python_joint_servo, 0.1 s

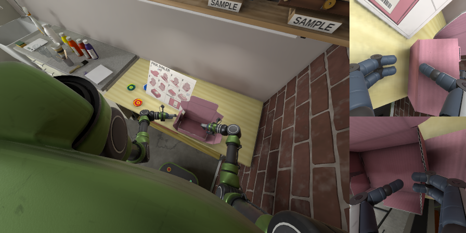R joints -7 1 87 60 -78 87, 491 -32 64, 12 33 -93, 1 -94 -34, 14, tips 0 -16 129, 12 15 131, -12 15 131. L joints 33 0 67 88 -96 43, 497 232 51, 59 -57 -57, 1 -70 71, 39, tips 0 29 129, 12 -27 130, -12 -28 131. Torso joints 780. Base. Camera 89 29 916, 42 21 -89, 44 -90 0
right.servo_j([-0.123, 0.019, 1.519, 1.042, -1.361, 1.512])
right.gripper.move(0.014)
right.move_thumb(0.000, -0.016, 0.129)
right.move_index(0.012, 0.015, 0.131)
right.move_middle(-0.012, 0.015, 0.131)
left.servo_j([0.585, 0.007, 1.167, 1.541, -1.682, 0.752])
left.gripper.move(0.039)
left.move_thumb(0.000, 0.029, 0.129)
left.move_index(0.012, -0.027, 0.130)
left.move_middle(-0.012, -0.028, 0.131)
torso.move(0.780)
base.move(0.000, 0.000, 0.000)

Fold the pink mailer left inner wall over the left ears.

right.servo_j([-0.120, 0.020, 1.500, 1.054, -1.357, 1.496])
right.gripper.move(0.018)
right.move_index(0.012, 0.018, 0.132)
right.move_middle(-0.012, 0.020, 0.133)
left.servo_j([0.445, -0.102, 1.384, 1.510, -1.524, 0.829])
left.gripper.move(0.043)
left.move_thumb(0.000, 0.032, 0.129)
left.move_index(0.012, -0.028, 0.130)
left.move_middle(-0.012, -0.029, 0.131)
